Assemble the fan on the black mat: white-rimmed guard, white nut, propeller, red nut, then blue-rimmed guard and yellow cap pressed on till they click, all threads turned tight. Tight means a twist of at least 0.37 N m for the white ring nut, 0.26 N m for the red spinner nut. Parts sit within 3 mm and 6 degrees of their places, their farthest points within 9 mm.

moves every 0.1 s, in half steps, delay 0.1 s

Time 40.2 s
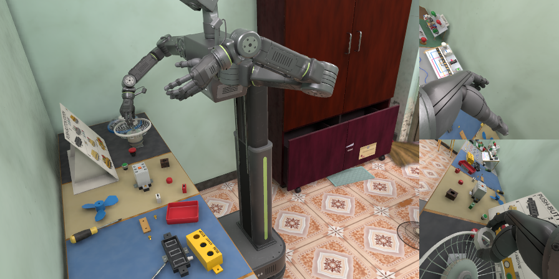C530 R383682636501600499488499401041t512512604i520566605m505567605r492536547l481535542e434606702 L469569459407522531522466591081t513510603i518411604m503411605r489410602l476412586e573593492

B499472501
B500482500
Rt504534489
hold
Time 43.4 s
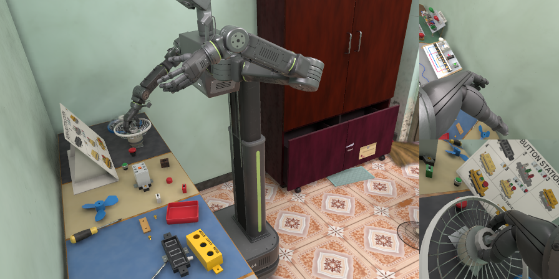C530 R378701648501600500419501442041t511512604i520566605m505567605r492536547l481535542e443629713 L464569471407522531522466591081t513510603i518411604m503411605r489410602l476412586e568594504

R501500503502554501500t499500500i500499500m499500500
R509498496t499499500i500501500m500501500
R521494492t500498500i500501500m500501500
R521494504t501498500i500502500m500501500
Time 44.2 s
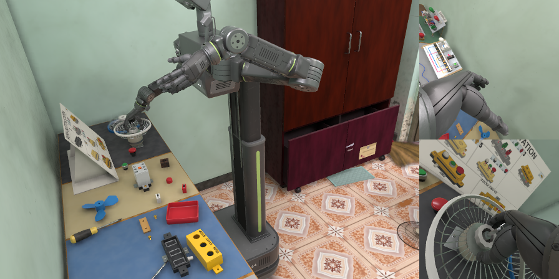C530 R380701650500600500403500477057t511507604i521577605m505576605r492536547l481535543e456642708 L463570470407522531522466591081t513510603i518411604m503411605r489410602l476412586e568594504

R528498546t501500500i498496501m500501500r500499504l501498503
R503500528t501501500i498492501m500498500l501498503
R465500504i499490501m500496500r500500503l501499503
R428498483i500491501r500500502
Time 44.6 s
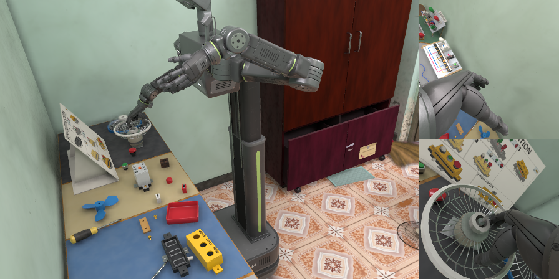C530 R383700657500600500403500477064t512503604i519582605m505578605r492534553l482533548e460637711 L464570470407522531522466591081t513510603i518411604m503411605r489410602l476412586e568594504

R411500469
R435498468i501499500r500500501l500500501
R482498472
R521498478
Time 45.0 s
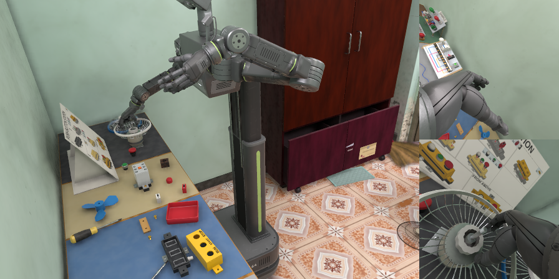C530 R371701654500600501403501477058t512504604i519574606m505575605r492534555l482533550e449640707 L464570470407522531522466591081t513510603i518411604m503411605r489410602l476412586e568594504

R537498476t503503501
R534498469t506502501
R522500465t507503501
R527500472t507504501
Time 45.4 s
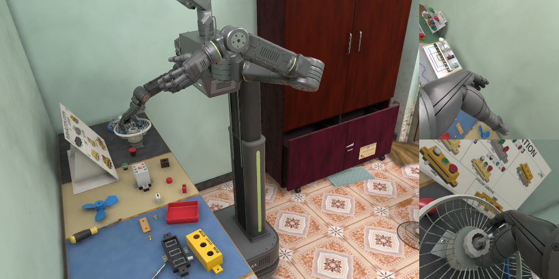C530 R375700650500600501403500477060t508502604i520574605m505575605r492534555l482533550e451643706 L464569471407522531522466591081t513510603i518411604m503411605r489410602l476412586e568593504

R539500487t507505501
R537500512
R522500536t500501500
R509500549t497499499
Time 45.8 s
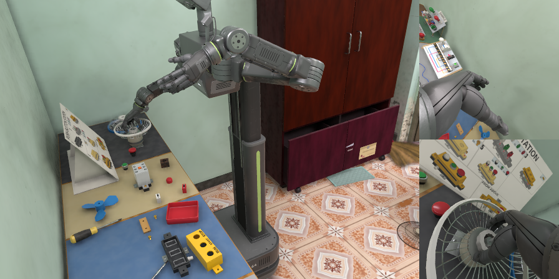C530 R380701647500600500403500477056t516505605i520574605m505575605r492534555l482533550e454644706 L464570470407522531522466591081t513510603i518411604m503411605r489410602l476412586e568594504

R508502550e512460529
R519500548m500497501
R529500544t499499500i499493501
R506500528i499490501
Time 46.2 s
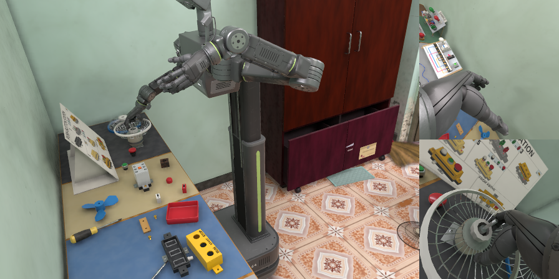C530 R381701654500600500403500477061t513505604i521582604m505575605r492534555l482533550e457638710 L463570470407522531522466591081t513510603i518411604m503411605r489410602l476412586e568593504

R466500505i499488501
R431500482i500488501
R411500469
R436500467i501502500
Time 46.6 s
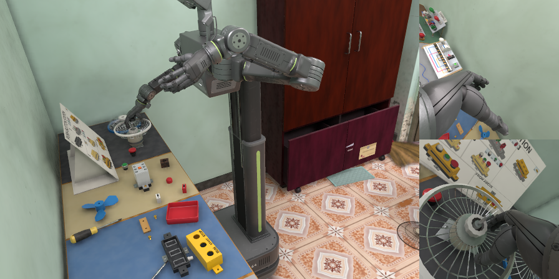C530 R378701656500600500403500477056t513504604i519571605m505574606r492534555l482533550e454637711 L464569470407521531522466591081t513510603i518411604m503411605r489410602l476412586e568593504

R481498474i501505500
R519498477
R537498476
R534498469t506502501
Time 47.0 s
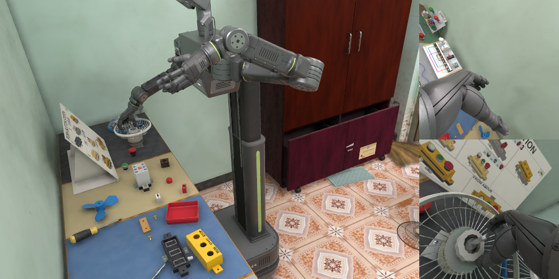C530 R372701652500600501403500477059t508502604i520574606m505574606r492534555l482533550e449640707 L463570470407522531522466591081t513510603i518411604m503411605r489410602l476412586e568593504

R524498466t507503501
R518498476t508503501
R519500496t507505501
R518500509
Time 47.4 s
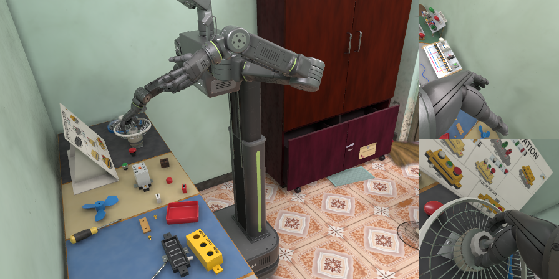C530 R376701647500600501403500477060t511501604i520574606m505574606r492534555l482533550e451643705 L464570470407522531522466591081t513510603i518411604m503411605r489410602l476412586e568593504

Rt501503500
Rt498499500
Rt497498500
R502500501
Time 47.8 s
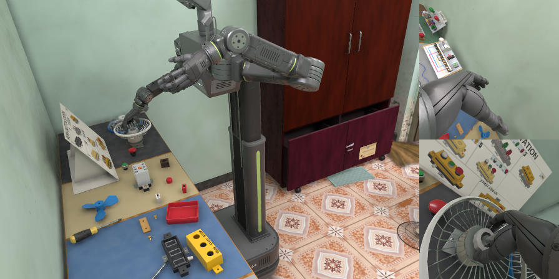C530 R378701648500600500403500477056t515506605i520574606m505574606r492534555l482533550e453642706 L464570470407522531522466591081t513510603i518411604m503411605r489410602l476412586e568593504

hold
R506500499
R518498495
R523498498
R516498515
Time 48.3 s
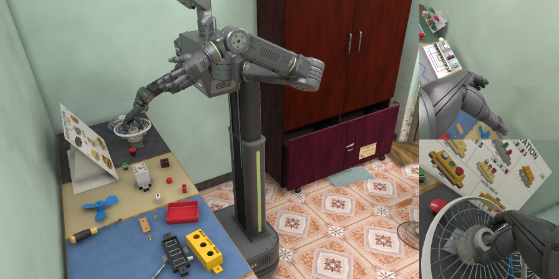C530 R379701648500600500403500477058t513504605i520574606m505574606r492534555l482533550e453642707 L464570470407522531522466591081t513510603i518411604m503411605r489410602l476412586e568593504

R506498535
R506500546m500496499
R514500549i498496500m500495499e514460530
R525500547i498493500m500496499
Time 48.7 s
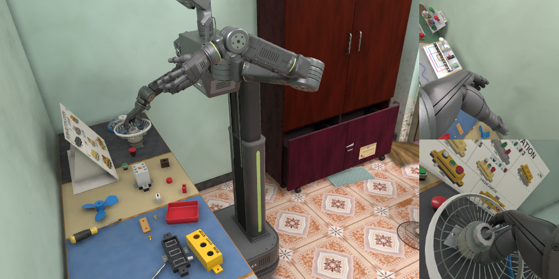C530 R381701651500600500403500477062t513504605i522580605m505577606r492534555l482533550e456639709 L463570470407522531522466591081t513510603i518411604m503411605r489410602l476412586e568593504

R521500537i498489501m500499500
R485500516i499487501m500501500
R445498493i500487501
R415498474i501491500
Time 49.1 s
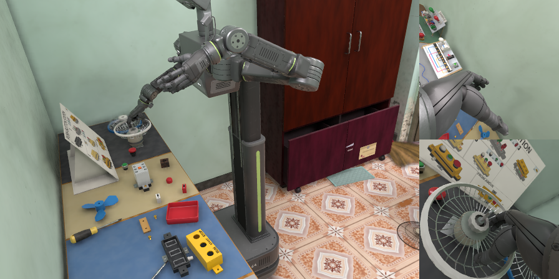C530 R383701658500600500403500477059t513504605i519577605m505574605r492534555l482533550e458635713 L464569471407522531522466591081t513510603i518411604m503411605r489410602l476412586e568593504

R415498465i501500500
R455500469i501504500
R502500475i500505500
R530498479i500504500
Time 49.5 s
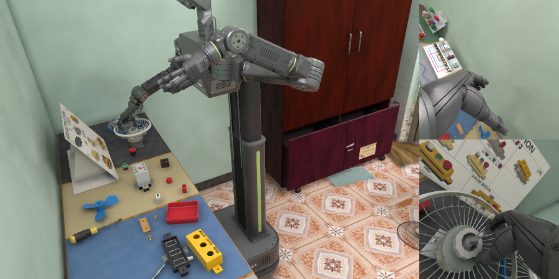C530 R370701653501600501403501477058t511502605i520571605m505575605r492534555l482533550e447639708 L464570470407522531522466591081t513510603i518411604m503411605r489410602l476412586e568593504

R536498473t504503500i500502500
R528498468t506503500
R524500466t507504500
R536500478t508504500
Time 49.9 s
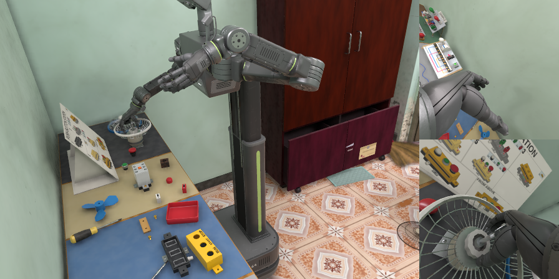C530 R375701649500600501403500477060t508502604i520574605m505575605r492534555l482533550e449641707 L464569471407522531522466591081t513510603i518411604m503411605r489410602l476412586e568593504

R543500499t507506500
R533500526t503503500
R517500544t499500500
R508500550t497498500
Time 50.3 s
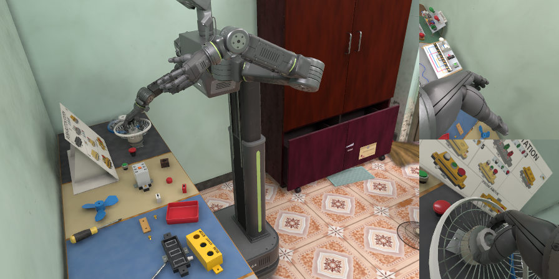C530 R380701648500600500403500477057t516506604i520575605m506576605r492534555l482533550e453641707 L464570470407522531522466591081t513510603i518411604m503411605r489410602l476412586e568593504

R514500549m499496500
R525500547i499493501m499496500e522460528
R521500537i499490501m500499500
R488500516i499488501
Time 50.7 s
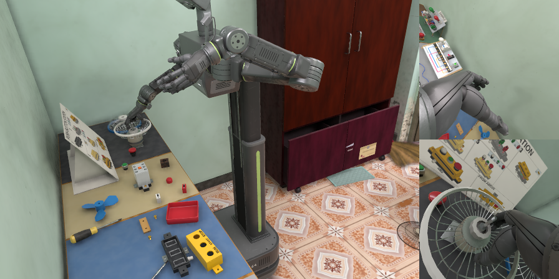C530 R382701655500600500403500477062t513504604i520583604m505575605r492534555l482533550e456635712 L463570470407522531522466591081t513510603i518411604m503411605r489410602l476412586e568593504

R446500492i500488501
R415500474i500491500
R414500467i501499500
R457500470i501504500
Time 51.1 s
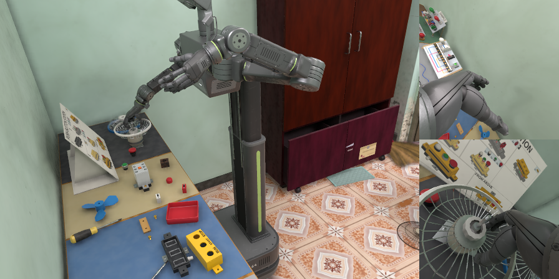C530 R376701656500600500403500477056t513504604i519570605m505574605r492534555l482533550e451635711 L464569470407521531522466591081t513510603i518411604m503411605r489410602l476412586e568593504

R503498476
R531498477
R536498473t504502501
R527498465t506502501i500501500
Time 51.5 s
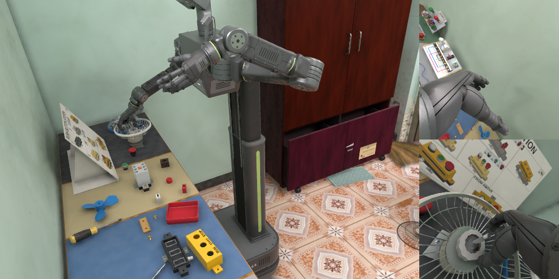C530 R372701652500600501403500477059t508503604i520574605m505574605r492534555l482533550e447639708 L463570470407522531522466591081t513510603i518411604m503411605r489410602l476412586e568593504

R520500468t507503501
R520500487t508504501
R521500504t507505501
R517500511t505505501
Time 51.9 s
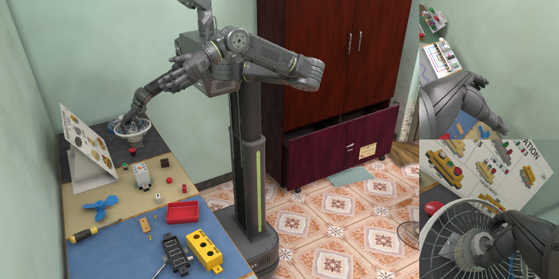C530 R376701647500600501403500477060t512502604i520575605m505574605r492534555l482533550e449641706 L464570470407522531522466591081t513510603i518411604m503411605r489410602l476412586e568593504

Rt500502500
R504500505t497499499
hold
Rt497498500
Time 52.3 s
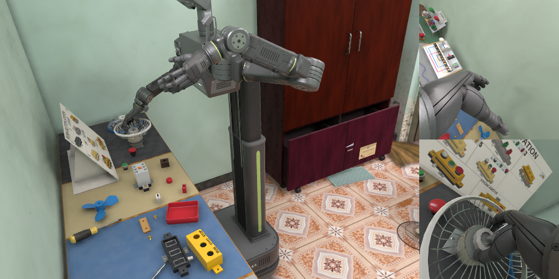C530 R378701648500600500403500477056t515506605i520575605m505574605r492534555l482533550e451640708 L464570470407522531522466591081t513510603i518411604m503411605r489410602l476412586e568593504

hold
R509500496
R521500492
R520500506498498499500
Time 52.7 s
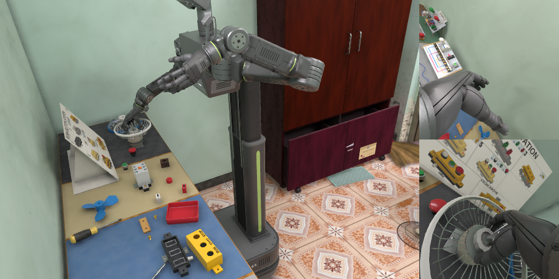C530 R379701648500600500403500477058t512504605i520575605m505574605r492534555l482533550e451640708 L464570470407522531522466591081t513510603i518411604m503411605r489410602l476412586e568593504

R509500527498494499500
R502500542498490499500
R504500550500488500500e496444536
R514500549500488500500i499495501m500496501e502442534
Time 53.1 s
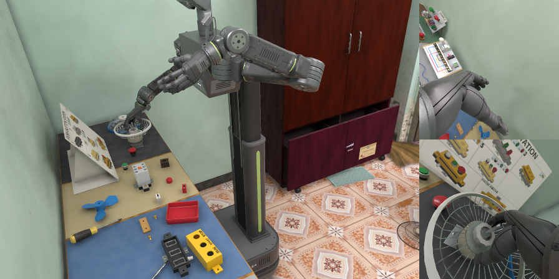C530 R380701651500600500404500474062t512504605i521580605m506576605r492534555l482533550e453637710 L464570470407522531522466591081t513510603i518411604m503411605r489410602l476412586e568593504

R524500548500488500500i498492501
R502500527500488500500i498489501m499500500
R464500501500488500500i499487501m500501500
R429500474500488500500i500489501
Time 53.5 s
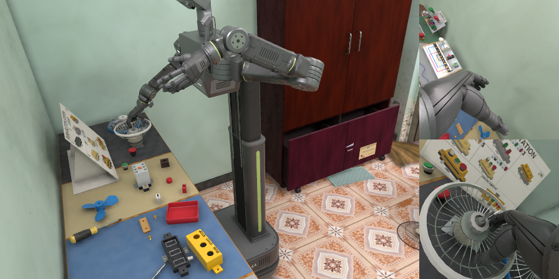C530 R382701658500600500406500467059t512504605i519577605m505574606r492534555l482533550e453628715 L464569470407522531522466591081t513510603i518411604m503411605r489410602l476412586e568593504

R411500458500488500500i501494500
R437498458500488500500i501501500
R483498470500488500500i501504500
R523498479500488500500i501505500m500501500
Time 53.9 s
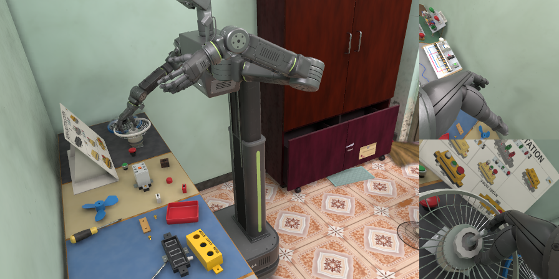C530 R370702652501600500408501461057t511503605i520570605m506574605r492534555l482533550e442631711 L464570470407522531522466591081t513510603i518411604m503411605r489410602l476412586e568593504

R539498480499488502500
R539500475499488502500t505502500i500502500
R531500470500490500500t507502500
R534500479500490500500
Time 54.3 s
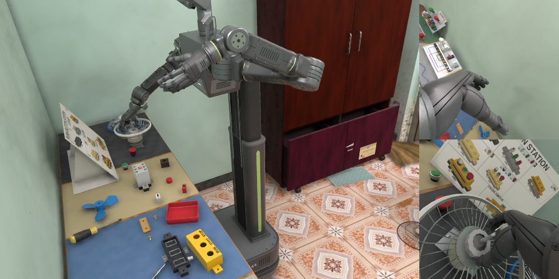C530 R375701649500600500411500454060t508502604i520574606m506575606r492534555l482533550e442630711 L464569471407522531522466591081t513510603i518411604m503411605r489410602l476412586e568593504

R543500499500490500500t507504501
R534500521500488500500
R510500540500488500500t500501500
R494500546500488500500t498499500
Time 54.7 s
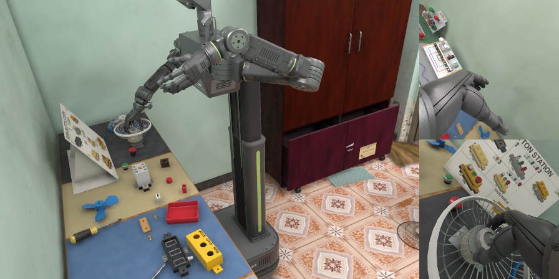C530 R380702648500600500414500449058t516505605i520575606m506576606r492534555l482533550e444628713 L464570470407522531522466591081t513510603i518411604m503411605r489410602l476412586e568593504

R489500550498488499500t497499500m499497500
R497500553500490500500t498499500i499495500m499496500
R507500552500490500500i499492501
R495500527501490498500i499490501m500500499
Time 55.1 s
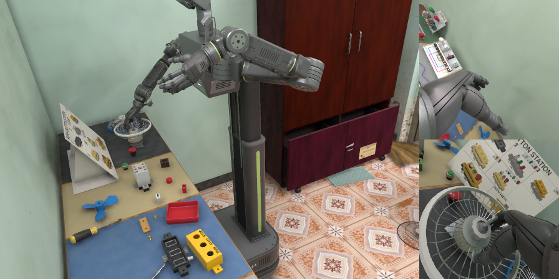C530 R379702656500600500418500443061t513504605i520582605m505574606r492534555l482533550e440618716 L463570470407522531522466591081t513510603i518411604m503411605r489410602l476412586e568593504

R468500491501488498500i500489501m500501500
R441500458500488500500i500489500
R430500434500488500500i500493500
R452498437500488500500i500501500
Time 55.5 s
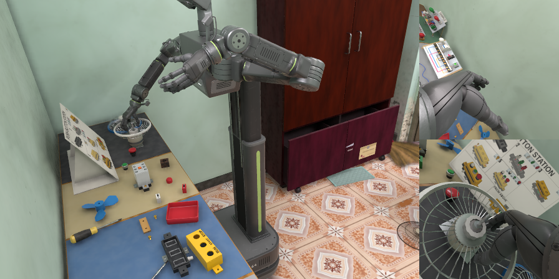C530 R373702655500600500421500438056t513504605i519570605m505575605r492534555l482533550e435616715 L464570470407522531522466591081t513510603i518411604m503411605r489410602l476412586e568593504

R493498458500486500500i501505500
R526500481500488500500
R541500491497488501500
R544500487498488499500t505501500i500501500
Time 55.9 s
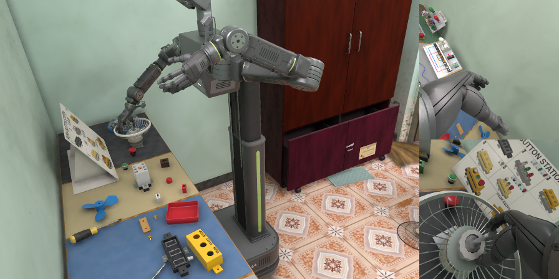C530 R371702648500600500426500432059t508503604i520574605m505575605r492534555l482533550e433622711 L463570470407522531522466591081t513510603i518411604m503411605r489410602l476412586e568593504

R541500481500488500500t507502500m501500500
R540500490500490500500t508503500
R541500510500490500500t507504501
R527498529500490500500t505504501
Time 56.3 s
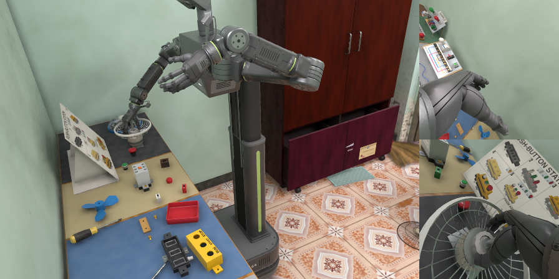C530 R378702647500600500431500428059t513503604i520575605m506575605r492534555l482533550e433620713 L464570470407522531522466591081t513510603i518411604m503411605r489410602l476412586e568593504

R501500539498488499500t500501500m499500500
R486500534498490499500t498499500
R483500523t497499500m499497500
hold
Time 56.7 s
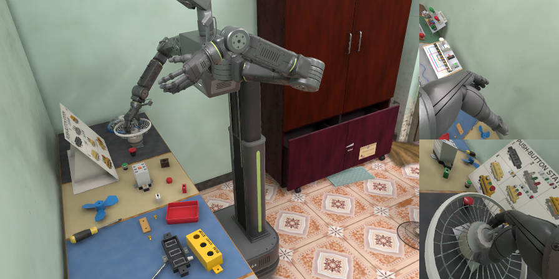C530 R379702651500600499436500423060t514505604i521578605m505577605r492534555l482533550e432613714 L464570470407522531522466591081t513510603i518411604m503411605r489410602l476412586e568593504

Ri499495501m500497500
Rm500499500
Ri498493501
R500500507
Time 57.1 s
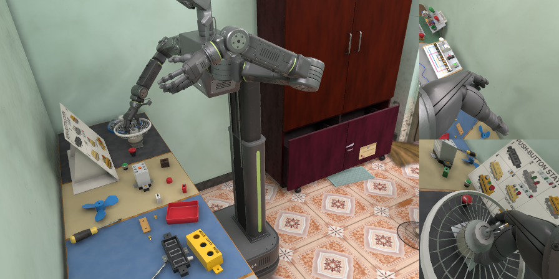C530 R378702652500600499436500423060t513504605i521579605m505575606r492534555l482533550e431613714 L464570470407522531522466591081t513510603i518411604m503411605r489410602l476412586e568593504

R494500520502496501500i498492500
R493500533502492501500i498491500
R494500546500490500500
R494500543500490500500i499488500
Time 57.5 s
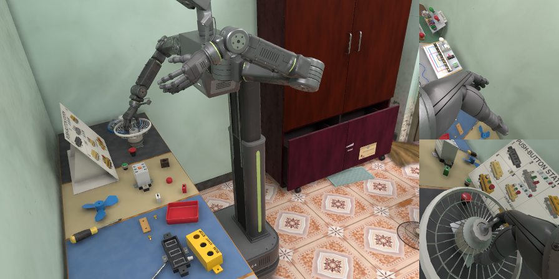C530 R377702655500600500438500421061t513504605i519580605m505575606r492534555l482533550e431611714 L464570470407522531522466591081t513510603i518411604m503411605r489410602l476412586e568593504

R479500508500490500500i501486501
R464502463500488500500i501487501
R456500424500486500500i501491500
R459500415500488500500i501498500
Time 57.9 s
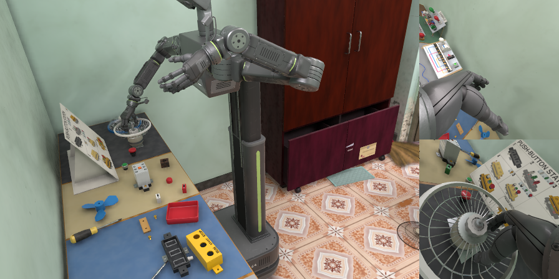C530 R373702655501600500443500418054t513504605i519568606m505575606r492534555l482533550e430612713 L464569470407522531522466591081t513510603i518411604m503411605r489410602l476412586e568593504

R487498442502488501500i501506500
R517500477500488500500i501508500m500503500
R538502500499488502500
R546502506500488500500i500503500m500504500
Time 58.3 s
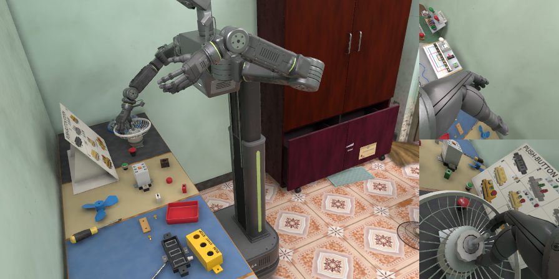C530 R371702646500600500449500414058t508502604i520572605m505574605r492534555l482533550e428621710 L463570470407522531522466591081t513510603i518411604m503411605r489410602l476412586e568593504

R548502499500488500500t506502500
R544500495500490500500t507503501i500501500m500501501
R541500510498490499500t508504501m500499501
R531500529500490500500t507505501m500499500
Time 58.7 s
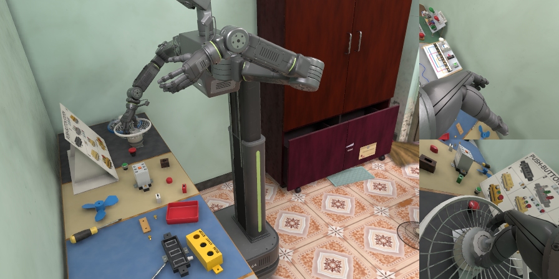C530 R378702646500600500455500411061t511501604i520574605m505576605r492534555l482533550e429618711 L464569470407522531522466591081t513510603i518411604m503411605r489410602l476412586e568593504

R504500538501488498500t503503500
R476500537500488500500t499500500
R466500535498488499500t497499500m500499500
R466500538500488500500t497498500m500497500
